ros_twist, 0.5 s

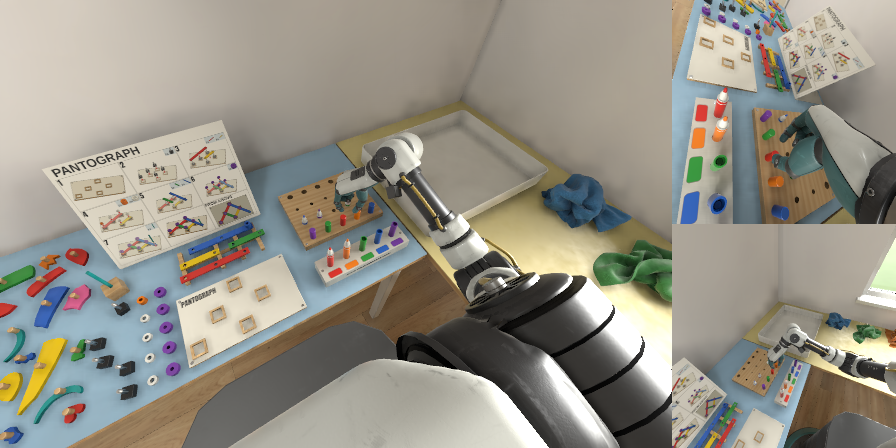R 444 -293 132, -1 4 -100, 56 83 3, 11, tips 15 28 125, 15 65 126, 6 43 73, -10 40 65, -22 39 59. Base. Head -29 54. Camera 69 -40 702, 50 -28 -82, -48 -88 1

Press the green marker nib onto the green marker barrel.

twist: {linear: {x: 0.156, y: -0.094, z: -0.071}, angular: {x: -0.04, y: 0.01, z: -0.58}}
gripper: {position: 0.010}
thumb: {thumb_x: 0.000, thumb_y: 0.000, thumb_z: 0.000}
index: {index_x: 0.000, index_y: 0.000, index_z: 0.000}
middle: {middle_x: 0.000, middle_y: 0.000, middle_z: 0.000}
ring: {ring_x: 0.000, ring_y: 0.000, ring_z: 0.000}
little: {little_x: 0.000, little_y: 0.000, little_z: 0.000}
cmd_vel: {linear: {x: 0.000, y: 0.000}, angular: {z: 0.000}}
head: {pan: 0.00, tilt: 0.00}
